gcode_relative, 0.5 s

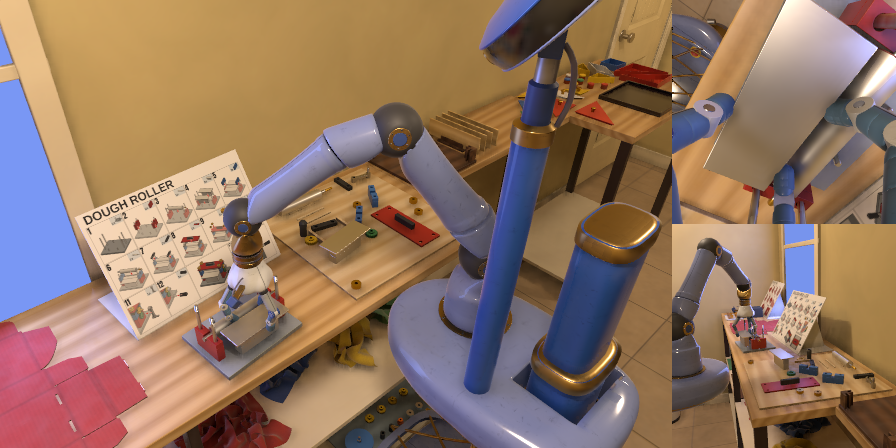R 354 383 79, 0 1 -100, 99 11 0, 71, tips 0 -48 146, 35 21 146, -35 20 146. Base. Camera -395 796 909, 62 -53 -58, -66 -75 -1

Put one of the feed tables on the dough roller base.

G91 G1 X-0.4 Y0.2 Z-0.1 A0.0 B0.0 C0.0 S77.2
M100 (thumb) 0.0 -15.6 1.2
M100 (index) 5.1 7.1 0.1
M100 (middle) -5.2 7.2 0.1
